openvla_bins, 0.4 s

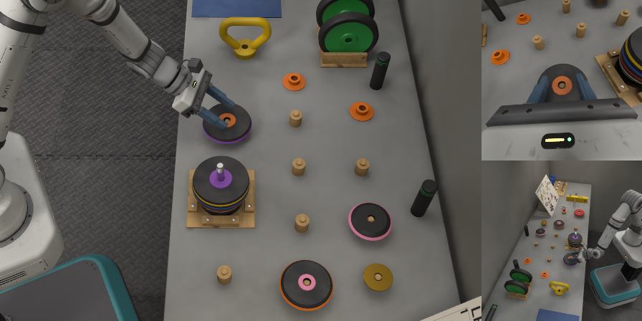R -36 -108 1417, 76 51 40, -25 80 -54, 52. Camera 2041, 0 -56 -83

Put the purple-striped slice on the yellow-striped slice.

129 130 133 128 128 128 121
